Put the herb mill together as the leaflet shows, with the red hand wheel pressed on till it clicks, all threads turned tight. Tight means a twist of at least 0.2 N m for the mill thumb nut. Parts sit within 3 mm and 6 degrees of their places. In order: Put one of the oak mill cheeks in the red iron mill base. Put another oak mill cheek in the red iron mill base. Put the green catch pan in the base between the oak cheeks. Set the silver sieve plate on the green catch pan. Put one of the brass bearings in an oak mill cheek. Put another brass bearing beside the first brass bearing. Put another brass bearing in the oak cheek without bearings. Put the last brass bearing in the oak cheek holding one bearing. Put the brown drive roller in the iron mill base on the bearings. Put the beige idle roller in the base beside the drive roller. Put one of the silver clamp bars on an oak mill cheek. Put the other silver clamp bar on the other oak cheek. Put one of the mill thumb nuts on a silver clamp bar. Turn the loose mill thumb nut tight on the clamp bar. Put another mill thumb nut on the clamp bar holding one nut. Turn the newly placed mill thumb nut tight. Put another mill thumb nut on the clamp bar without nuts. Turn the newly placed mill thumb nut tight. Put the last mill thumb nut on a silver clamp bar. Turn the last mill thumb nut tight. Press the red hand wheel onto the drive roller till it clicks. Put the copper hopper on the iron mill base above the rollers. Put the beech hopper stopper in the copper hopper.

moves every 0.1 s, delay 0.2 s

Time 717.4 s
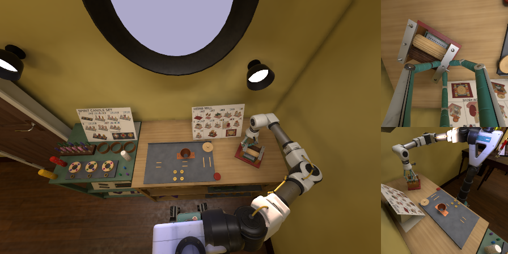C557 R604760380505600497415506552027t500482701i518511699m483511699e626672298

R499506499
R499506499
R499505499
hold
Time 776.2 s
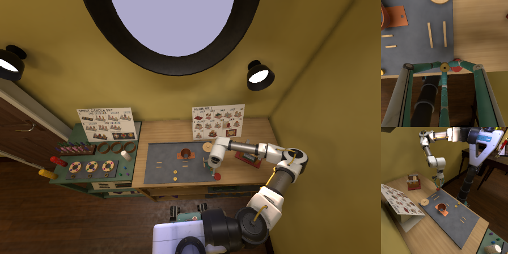C557 R539769336500600500588500452020t500484698i515509699m486508699e616668312

R579484515500454499500e536482442
R579484516500454499500e532483443
R579484515500455499500
R579483515500455499500
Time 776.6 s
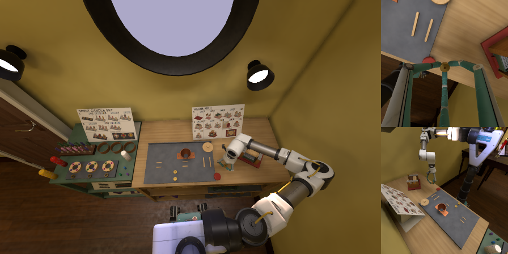C557 R563764341500600501600500498020t500484698i515509699m486509699e630661295

R579483515500455499500t500518494i475485489m525485489
R579483515500455499500
R577484515500455499500
R574484514500457499500
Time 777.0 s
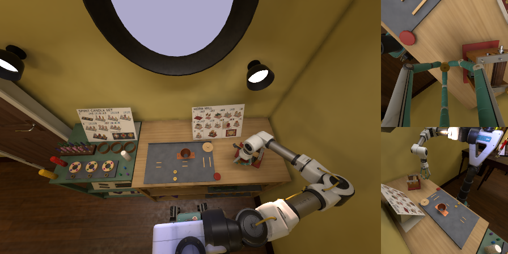C557 R588760346501600501590499544020t500484698i515509699m486509699e636658280

R568485513500463499500
R561487511500471499500
R552491510500480499500
R542496507500487499500
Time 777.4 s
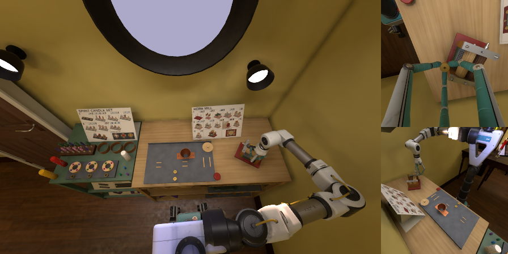C557 R610755351501600501563499578020t500484698i515509699m486508699e639656271

R528504505500492499500
R516509502
R507509501
hold
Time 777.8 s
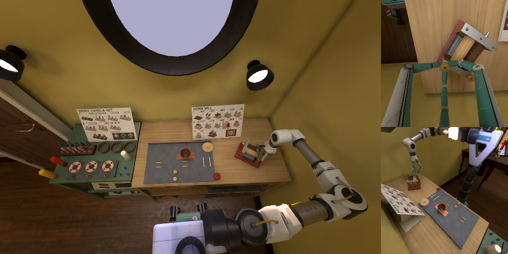C557 R623755354501600501551499586020t500484698i515509699m486508699e639656269

R500501499501500500500
hold
hold
hold
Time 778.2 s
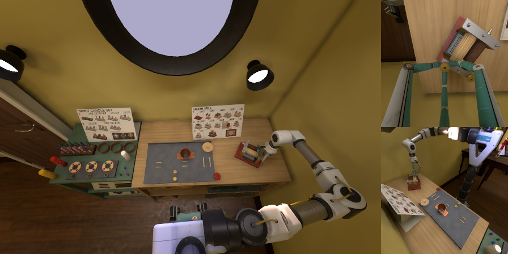C557 R625757354501600501550499587020t500484698i515509699m486508699e639656269

hold
hold
R498498499
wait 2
R498499499500496500500
R497500499500491500500
R497502499500485500500
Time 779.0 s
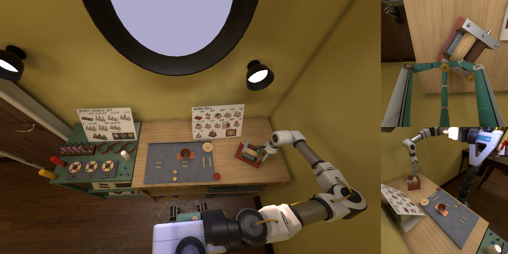C557 R624757354501600501550498586020t500484698i515509699m486508699e639656269

R498502500500482500500
R498502500501480500500
R499501500501479500500
R499502499501480500500
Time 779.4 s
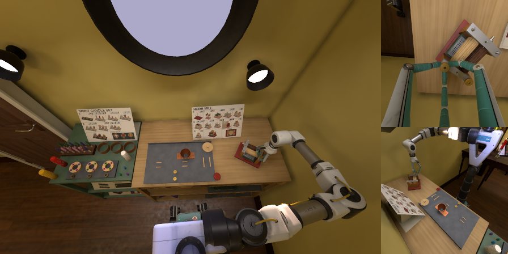C557 R624758354501600501537499593020t500484698i515509699m486508699e639657269

R499502498500481500500
R499503498500485500500
R499505498500490500500
R499498499500502500500
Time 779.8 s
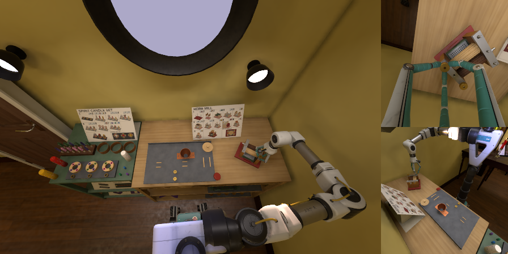C557 R624759354500600502519498598020t500484698i515509699m486508699e639657269

hold
hold
hold
hold
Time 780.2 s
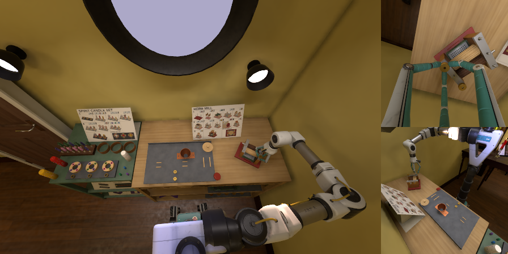C557 R624759355500600502515498599020t500484698i515509699m486508699e639657270

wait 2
R500499498500497500500
R500498498500495500500
R500498498500494500500
R500498498
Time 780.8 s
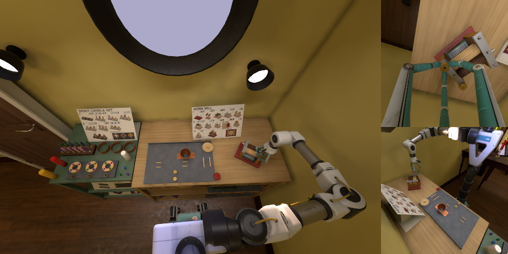C557 R624759354500600502516498599020t500484698i515509699m486508699e639657269

R499499499t500517495m526485488
hold
R499500499
R499500499
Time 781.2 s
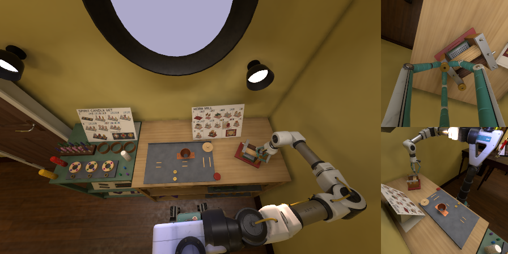C557 R624759354500600502511498599020t500484698i515509699m486508699e639657269

R499501498
R498502498
R498503498
R498504499
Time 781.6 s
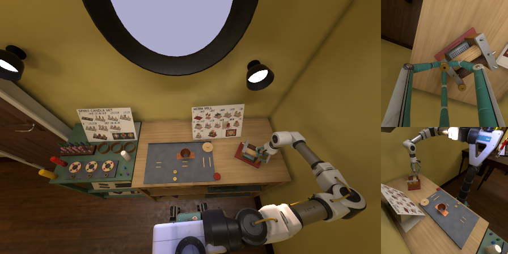C557 R625759354500600502511498599021t500483699i515509699m486508699e639657269

R499504499
R499504499
hold
R499498499
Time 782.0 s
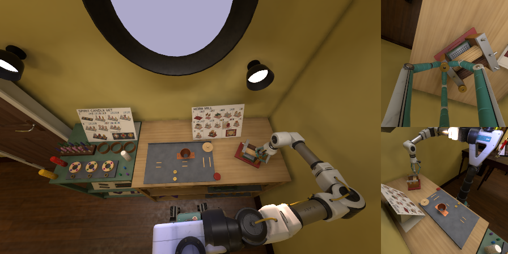C557 R624761354500600502511498599020t500483699i515509699m486508699e639657270

hold
hold
hold
Rt500518494i476484489m526487489
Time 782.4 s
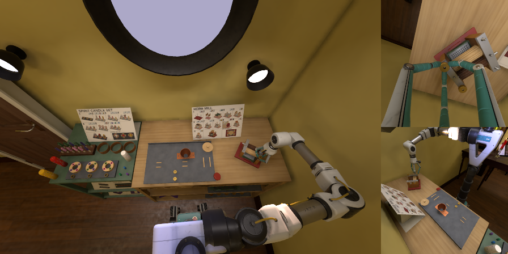C557 R625761354500600502511498599020t500483699i515509699m486508699e639657270

hold
R499498498500502500500
R498498498500519500500
R498498499500542500500
R498497499499562500500
R498497500499573500500t500516495i476487490m522485490
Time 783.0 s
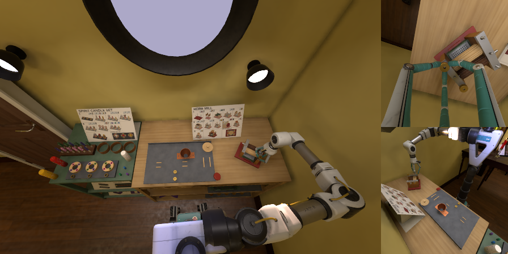C557 R625761354500600502519498598021t500484699i516508699m486509699e639657270

R498497500499577500500t500512497i482490493m517488493
R499497500500579500500t500513496i480490492m518488492
R499497499500580500500t500515495i479488491m521487491
R499497499501580500500t500518494i477487490m523486490
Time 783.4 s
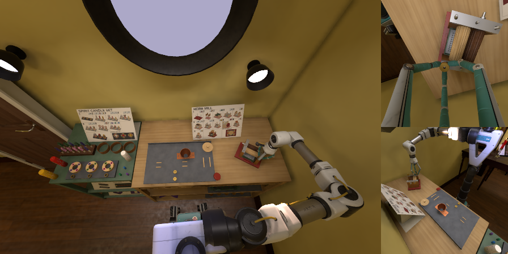C557 R624761354501600500574499567021t500483699i515508699m486508699e639658271

R499498499501580500500i476486489m524486489
R499498499501580500500
R499498499501580500500i476487490
R499497499501580500500
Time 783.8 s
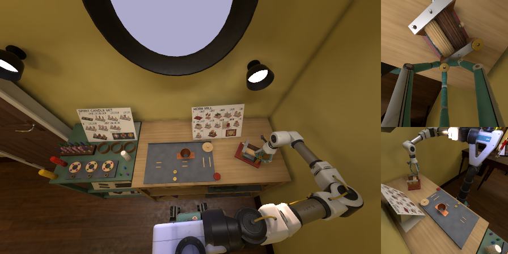C557 R624761354500600500598500479021t500483699i515508699m486508699e638658271

R499497499500580500500
R499498499500580500500
R499498499500580500500e500498503
R499498499501580500500
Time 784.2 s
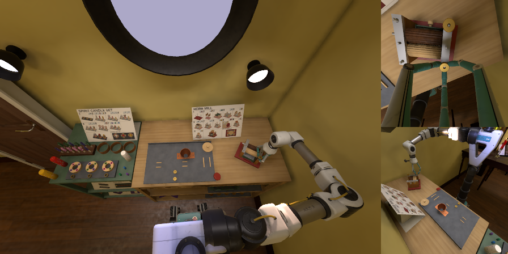C557 R624761354500600500558500419021t500483699i515508699m486508699e639658271

R499497499501579500500
R499498499500579500500
R500498499500580500500
R499498499500580500500
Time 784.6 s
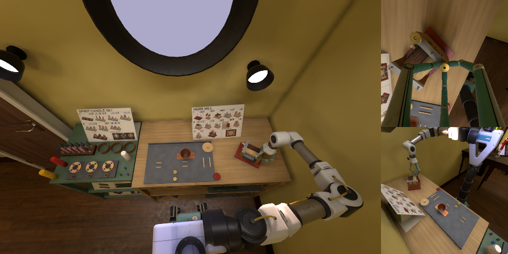C557 R624762354500600501468501405021t500483699i515508699m486508699e639658271

R499498499500580500500
R499498498500580500500m523485489
R499498498500580500500
R499498498500580500500
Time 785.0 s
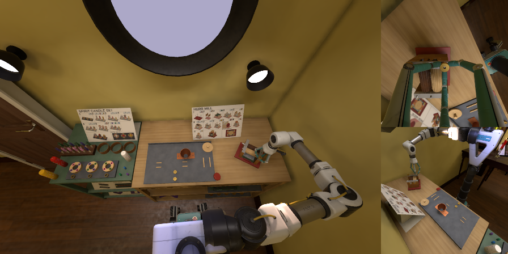C557 R624762354500600500408501461021t500483699i515508699m486508699e639658271

R499498498501580500500
R499498498501580500500
R499498499501579500500
R499498499500578500500
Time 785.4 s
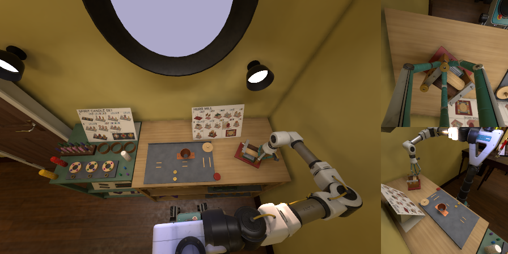C557 R624762354501600500410500543021t500483699i515508699m486508699e639659271

R499498499500561501500
R499498499500538500500
hold
hold
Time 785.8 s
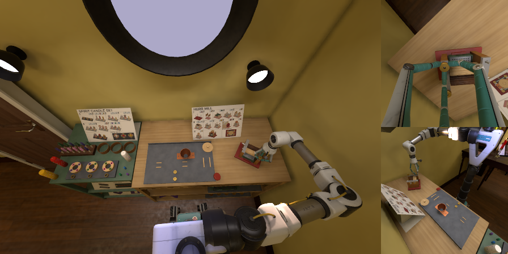C557 R624762354500600500464500593021t500483699i515508699m486508699e639659271

hold
hold
R499497498500498500500t500515495i480488491m520487491
R499498499500492500500t500506498i491495497m508495497
R499498499500473500500t500499500i501500500m499500500
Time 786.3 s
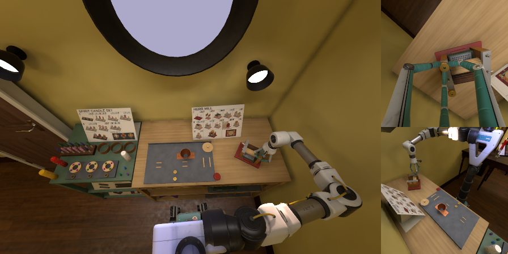C557 R624762354501600500473500596021t500483699i515508699m486508699e638659271

R499498499500451500500t500499500i501500500m499501500
R499498498500434500500t500498500i502500500m499501500
R499498498500425500500t500498500i502500500m499502500
R499498498500422500500t500496500i503501500m497502500
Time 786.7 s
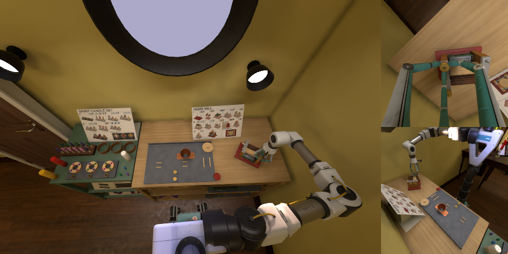C557 R625762354501600500453500588024t500481699i516510699m484508699e639659271

R498498499500421500500t500497500
R498498499500421500500m497502500
R498499499500421500500t500499500i501501500
R499499499500421499500
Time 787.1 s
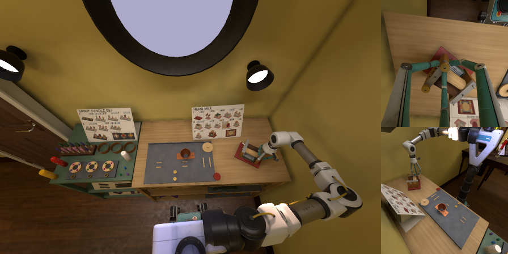C557 R625762354500600500404500528031t500478699i519511699m481510699e639659271

R499499499500421499500
R499498499500420499500
R499498499500420500500
R499498498500420500500
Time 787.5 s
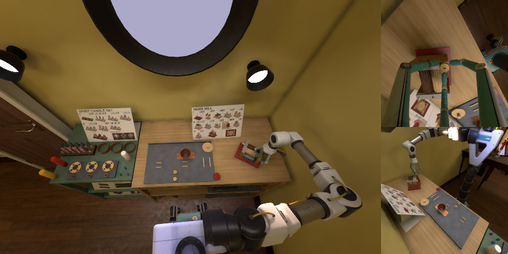C557 R624762354500600500415500447034t500477699i520511699m480511699e639659271

R499499498500421500500
R499498499500421500500
R498498499500421500500
R498498499500420499500
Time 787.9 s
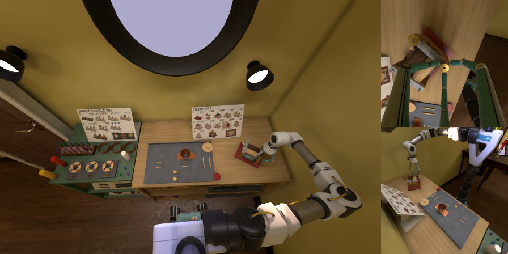C557 R625762354500600500483500401034t500477699i520511699m480511699e639659270

R499499498500420499500e501498502
R499499499500420499500
R499498499500421500500
R499498499500421500500
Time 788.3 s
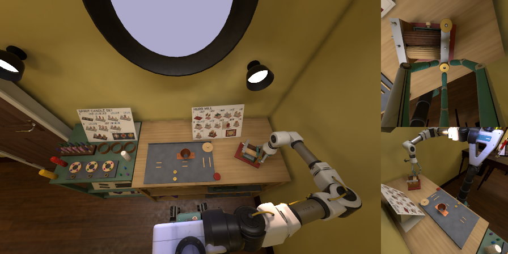C557 R624762354500600500562500422034t500477699i520511699m480511699e639660270

R499498499500421500500
R499498499500421500500
R498499499500420500500
R498499499499420500500
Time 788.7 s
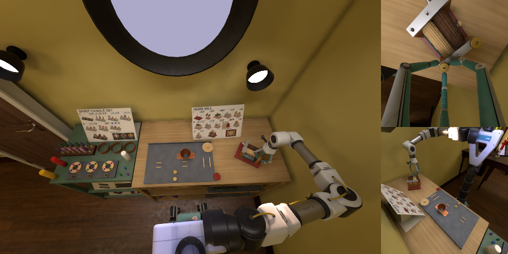C557 R625762354500600500600500494034t500477699i520511699m480511699e639659271

R499499499499420499500
R499498499500421499500
R499498498500425500500
R499498498500444500500
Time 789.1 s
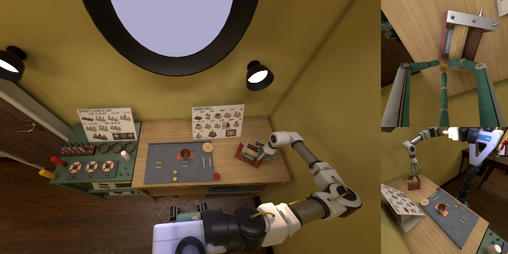C557 R624762354500600500578500563034t500477699i520511699m480511699e638659271

hold
R499498499500485500500
hold
hold
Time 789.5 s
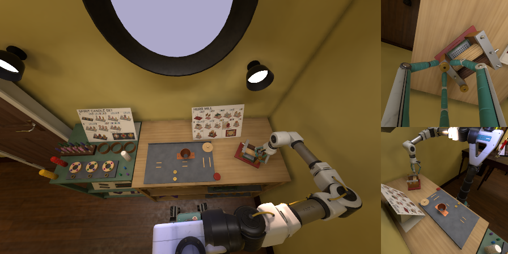C557 R624762354500600500513500599034t500477699i520511699m480511699e639659271

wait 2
R498499499500501500500t500502500i498499500m502499500
R498498499500503500500t500504500i496498500m504498500
R498498499500508500500t500504500
R498498499500516500500t500504500i496498500m504498500
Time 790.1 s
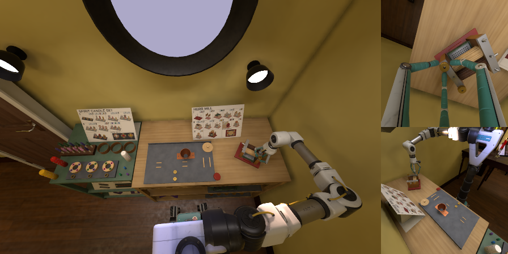C557 R624762354500600500508500600033t500477699i520511699m480511699e639659271

R498498499500535500500t500501500i500500501m500501500
R498498499500556500500t500507498i491495497m510495497
R499499499500572500500t500517494i478488491m522486491
R499499498500580500500t500523491i471484486m529481486
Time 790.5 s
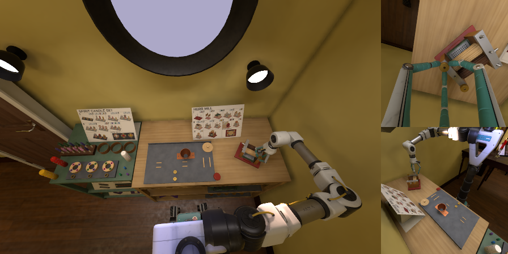C557 R624762354500600500523500597025t500481699i516509699m484510699e639660271

R499499498500583500500t500524491i471484487m529479486
R498498499501584500500t500525490i468484485m530478484
R498498499501584500500
R498498499501584500500m529477484
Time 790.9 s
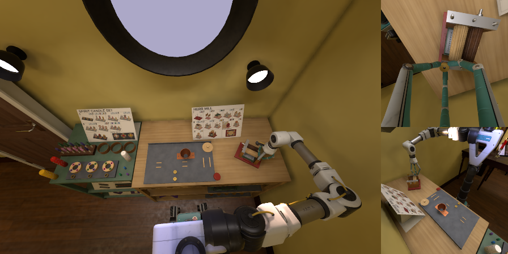C557 R624762354500600500585500553020t500484698i515507698m487510699e638660271

R499498499500585500500t500524491e500498503
R499498499500585500500
R498498499500585500500
R498498499500584500500
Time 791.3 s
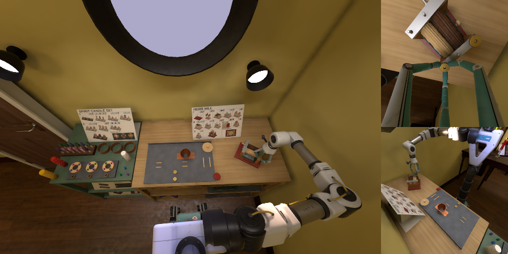C557 R624762354500600500598500478020t500484698i515507698m487510699e638660270

R498498499501584500500i467485485m529476484
R498498499501584500500
R498498499501585500500
R498498499500585500500
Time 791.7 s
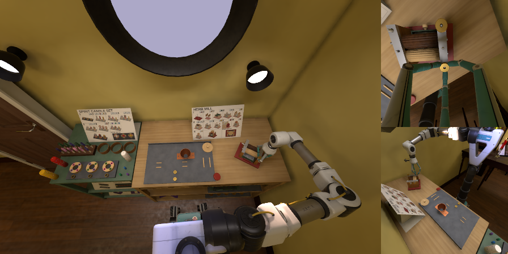C557 R624762354500600500534500406020t500484698i515508698m487510699e638660271

R498498499500585500500
R498498499500585500500
R498498499501584500500
R498498499501584500500
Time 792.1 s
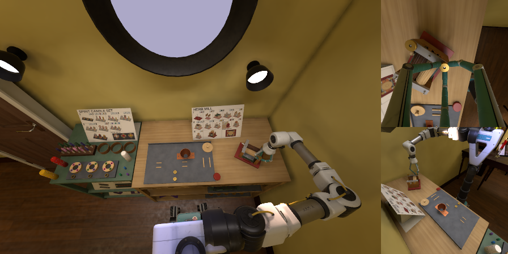C557 R624762354500600500448500415020t500484698i514508698m486509699e638660271

R498498499501584500500m529476484
R498498499500585500500
R498498499500585500500
R499498500500585500500
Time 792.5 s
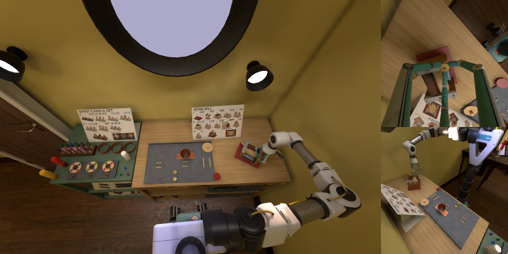C557 R624762354500600500401501487020t500484698i514508698m486509699e638660271

R499498500501584500500
R499498499501580500500
R499498499501560500500e501498502
R499498499500536500500
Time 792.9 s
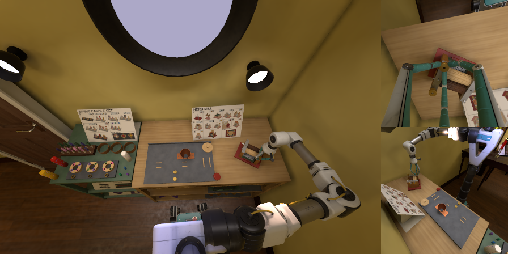C557 R624763354500600500428500569020t500483698i513508698m485508699e638661271

hold
hold
hold
hold
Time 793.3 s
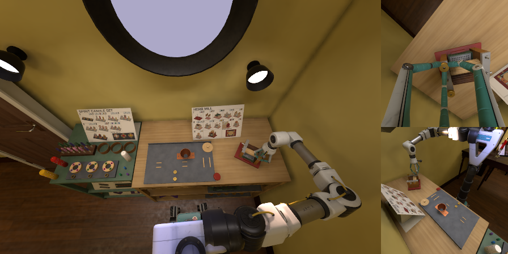C557 R624762354500600500472500596020t500484698i513508698m485508699e638660271

R499498499500498500500t500518494i477488490m524482489
R499498499500492500500t500506498i492496497m508494497
R499498499500473500500t500499500i501500500m499500500
R499498499500451500500t500499500i501501500m499501500
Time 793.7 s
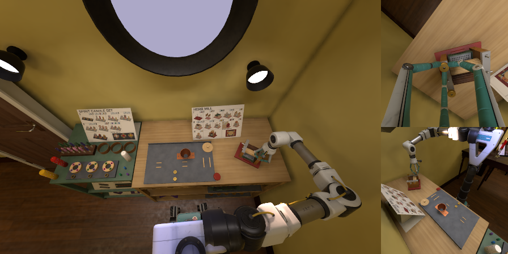C557 R624762354500600500473500596020t500483698i513508698m485508699e638660271

R499499499500434500500t500499500i501501500m499501500
R499499499500425500500t500499500i502501500m499501500
R499499499500422500500t500498500m498501500
R499499499500421499500
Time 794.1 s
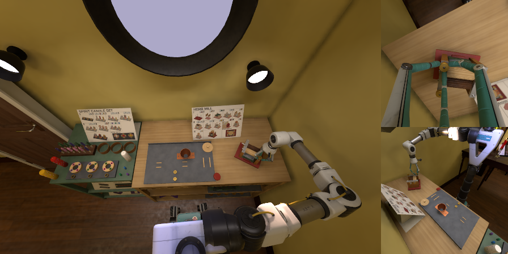C557 R624762354500600500430500572025t500480698i515510699m483509699e639660271

R499498498500421499500
R499498498500421499500i502501500m499501500
R499498498500420500500t500499500i503501500m499501500
R499498499500420500500
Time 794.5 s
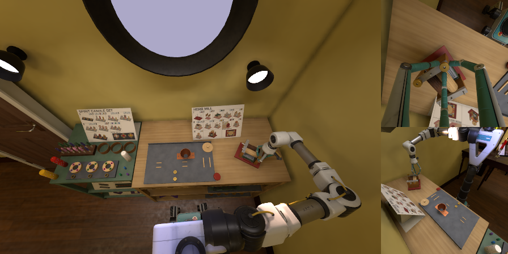C557 R624762354500600500400500497029t500479699i517511699m481510699e638660271

R499499499500420500500t500499500m499501500
R499499499500421500500t500499501i501500501
R498498499500421499500t500499501
R498498499500421499500
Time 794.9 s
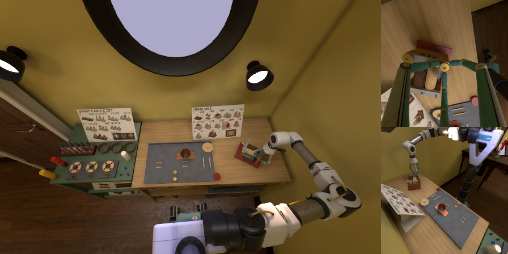C557 R624762354500600500436500423033t500478699i519511699m480511699e639660271

R498498498500420499500
R499499498500420500500
R499499499500420500500
R499498499500421500500
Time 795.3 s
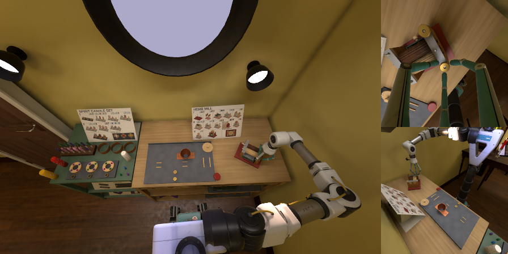C557 R624762354501600500514500401034t500477700i520512700m480512699e639660271

R499498499500421500500
R499498499500421499500
R499499499500420499500
R499499499500420500500
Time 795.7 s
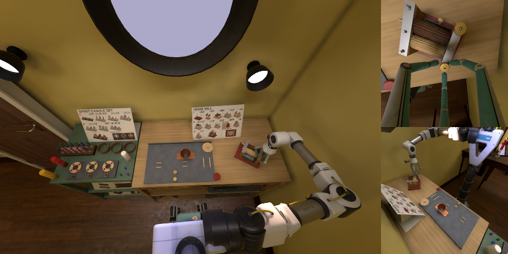C557 R624762354500600500577500436034t500477700i520512700m480512699e639660270

R499498499499420500500
R499498499499421500500
R498498498500421500500
R498499498500421500500
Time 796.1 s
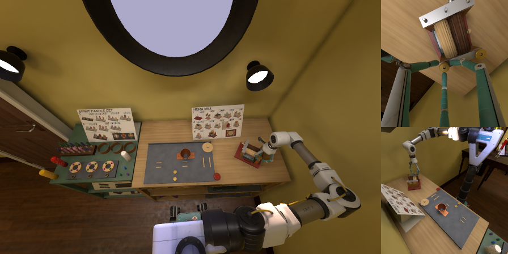C557 R624762355500600500597500526034t500477700i520512700m480512699e638661270

R498499499500420500500
R499498499500424499500
R499498499500444499500
R499499499500467500500
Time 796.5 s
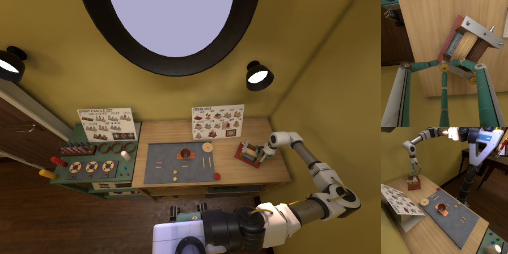C557 R624762354500600500546500589034t500477700i520512700m480512699e638661270

hold
R499499499500495500500
hold
hold
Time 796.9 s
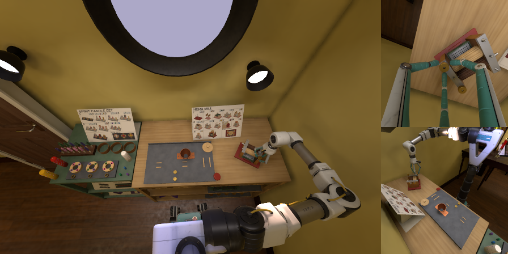C557 R624762354500600500510500600034t500477700i520512700m480512699e639661270

R499498498500501500500t500503500i497498500m502499500
R499497498500503500500t500505500i495497500m504498500
R499497498500508500500t500505500i495497500
R498497499500516500500t500505500i496498500m504498500
R499498499500535500500i499499499m504498500
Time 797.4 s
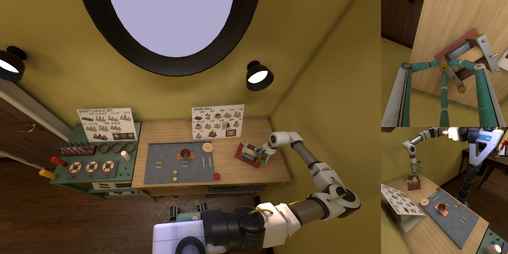C557 R624762354500600500509500600031t500478700i519511700m480511699e639661270

R499498499500556500500t500507497i489494496m509495497
R499499499500572500500t500513495i481490492m516489493
R498498499501580500500t500514495i479490492m516488493
R498498499501583500500
